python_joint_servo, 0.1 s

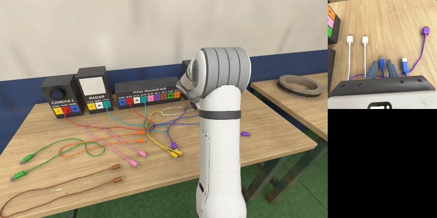R joints 9 27 101 -47 57 111, 580 -224 21, -2 -62 -78, -100 3 0, 28. Torso joints 335. Base. Head -12 38. Camera 9 133 530, 77 -16 -61, -20 -98 0
arm.servo_j([0.161, 0.475, 1.758, -0.825, 0.995, 1.933])
arm.gripper.move(0.028)
torso.move(0.335)
base.move(0.000, 0.000, 0.000)
head.move(-0.202, 0.659)

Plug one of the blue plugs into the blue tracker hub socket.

arm.servo_j([0.161, 0.482, 1.767, -0.832, 0.984, 1.948])
base.move(0.000, 0.000, -0.001)
head.move(-0.201, 0.659)
